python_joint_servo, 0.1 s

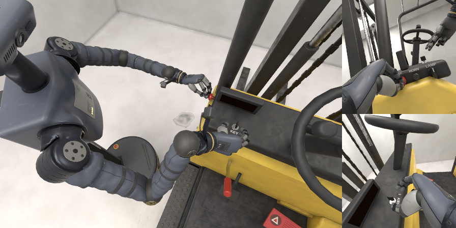R joints 32 26 1 122 19 -93 79, 595 -288 1233, 62 49 -62, 63 -78 0, 39, tips 16 21 124, 24 74 126, 6 75 125, -10 42 59, -22 39 54. L joints 44 25 -57 92 -146 4 -147, 611 -70 1133, 39 -77 -50, -52 26 -81, 0, tips 14 -40 124, 21 -49 125, 4 -48 124, -12 -51 122, -27 -53 109. Torso joints 820. Camera 336 -422 1766, 12 45 -89, 94 -34 -4
right.servo_j([0.563, 0.446, 0.019, 2.134, 0.324, -1.616, 1.387])
right.gripper.move(0.039)
right.move_thumb(0.016, 0.021, 0.124)
right.move_index(0.024, 0.074, 0.126)
right.move_middle(0.006, 0.075, 0.125)
right.move_ring(-0.010, 0.042, 0.059)
right.move_little(-0.022, 0.039, 0.054)
left.servo_j([0.772, 0.438, -1.001, 1.614, -2.549, 0.063, -2.568])
left.gripper.move(0.000)
left.move_thumb(0.014, -0.040, 0.124)
left.move_index(0.021, -0.049, 0.125)
left.move_middle(0.004, -0.048, 0.124)
left.move_ring(-0.012, -0.051, 0.122)
left.move_little(-0.027, -0.053, 0.109)
torso.move(0.820)

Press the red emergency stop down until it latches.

right.servo_j([0.586, 0.450, 0.001, 2.245, 0.226, -1.778, 1.482])
right.gripper.move(0.050)
right.move_thumb(0.016, 0.015, 0.125)
right.move_index(0.024, 0.079, 0.126)
right.move_middle(0.006, 0.079, 0.125)
right.move_ring(-0.010, 0.041, 0.063)
right.move_little(-0.021, 0.039, 0.055)
left.servo_j([0.805, 0.402, -1.024, 1.554, -2.580, 0.048, -2.534])
left.move_thumb(0.016, -0.044, 0.122)
left.move_middle(0.004, -0.049, 0.125)
left.move_ring(-0.012, -0.052, 0.122)
